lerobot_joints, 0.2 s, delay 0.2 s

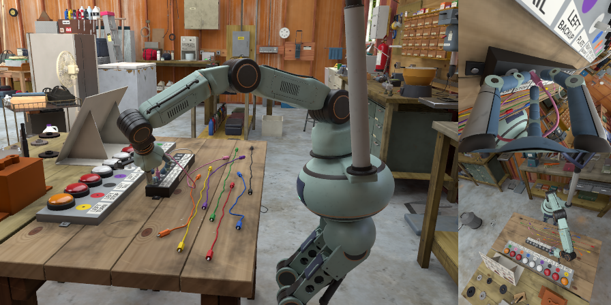R joints -33 60 51 -36 91 135, 537 208 56, -3 -66 -75, -2 -75 66, 22, tips 0 -17 144, 18 9 146, -18 10 146. Torso joints 266. Base. Camera 200 1369 464, 9 -96 -27, -100 -9 1
{"j1.pos": -33.2, "j2.pos": 59.9, "j3.pos": 50.6, "j4.pos": -36.3, "j5.pos": 90.6, "j6.pos": 134.5, "grip.pos": 16, "thumb_x.pos": 0.0, "thumb_y.pos": -16.6, "thumb_z.pos": 144.5, "index_x.pos": 18.0, "index_y.pos": 9.2, "index_z.pos": 145.7, "middle_x.pos": -18.4, "middle_y.pos": 10.0, "middle_z.pos": 145.6, "t1.pos": 266.0, "forward.pos": 0.0, "left.pos": 0.0, "turn_left.pos": 0.0}

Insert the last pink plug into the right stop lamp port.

{"j1.pos": -34.7, "j2.pos": 60.3, "j3.pos": 45.3, "j4.pos": -36.0, "j5.pos": 95.4, "j6.pos": 132.7, "grip.pos": 19, "thumb_x.pos": 0.0, "thumb_y.pos": -21.3, "thumb_z.pos": 146.4, "index_x.pos": 19.3, "index_y.pos": 10.2, "index_z.pos": 146.0, "middle_x.pos": -19.2, "middle_y.pos": 10.7, "middle_z.pos": 146.9, "t1.pos": 266.0, "forward.pos": 0.0, "left.pos": 0.1, "turn_left.pos": 0.0}
